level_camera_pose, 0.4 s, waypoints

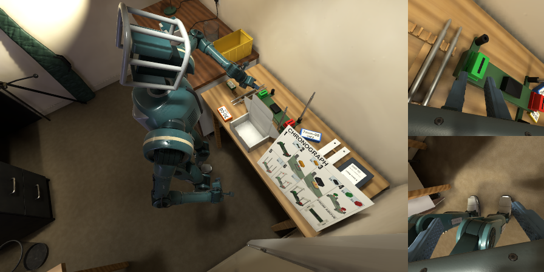R -61 1271 301, 11 90 43, 13 41 -90, 104. L 192 949 830, 64 76 7, 57 -42 -71, 26. Base. Camera 1896, -12 87 47, 99 13 0
R485818325511590543513541410104 L548737458564576507557458429026 B500500500

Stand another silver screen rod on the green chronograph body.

L543745470568566533548495412026
